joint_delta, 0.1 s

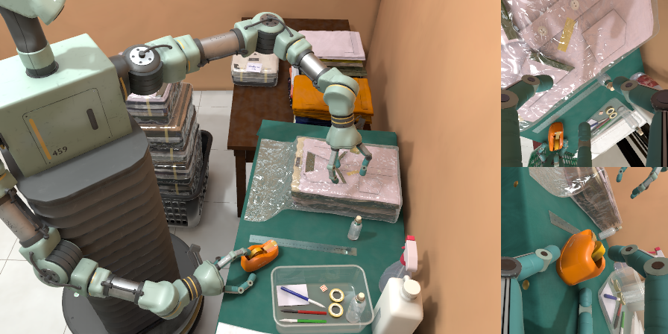R joints 27 -5 -47 59 116 -52 -20, 434 252 34, 3 99 -16, 87 5 49, 68, tips 0 -42 147, 35 20 147, -38 23 147. L joints 73 90 -84 88 -104 69 19, 429 609 175, 35 -6 -94, 71 67 22, 80, tips 0 47 147, 44 -25 147, -41 -23 147. Torso joints 385. Camera 938 -86 1101, -55 39 -74, 58 81 0

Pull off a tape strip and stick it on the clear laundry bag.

R485562490591486507558504t500499500i502501500m495500499 L501478512490537559269498t500500500i498501500m500499500
